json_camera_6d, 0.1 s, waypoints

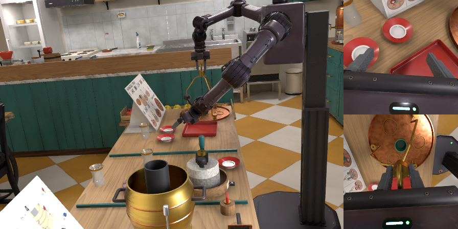R 181 -262 2001, 9 95 30, 99 -5 -14, 32. L 56 47 1763, -46 46 76, 74 -28 62, 110. Base. Camera 651, -10 -95 -30
{"right": {"position": [0.181, -0.262, 2.001], "rotation": [0.119, -0.310, 0.943, 0.989, -0.051, -0.142], "gripper": 0.032}, "left": {"position": [0.056, 0.047, 1.763], "rotation": [-0.493, -0.845, 0.208, 0.736, -0.278, 0.617], "gripper": 0.110}, "base": [0.000, 0.000, 0.000]}

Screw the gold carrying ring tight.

{"right": {"position": [0.181, -0.263, 2.001], "rotation": [0.121, -0.308, 0.944, 0.989, -0.048, -0.143], "gripper": 0.064}, "left": {"position": [0.057, 0.047, 1.762], "rotation": [-0.493, -0.845, 0.208, 0.736, -0.277, 0.617], "gripper": 0.110}, "base": [0.000, 0.000, 0.000]}
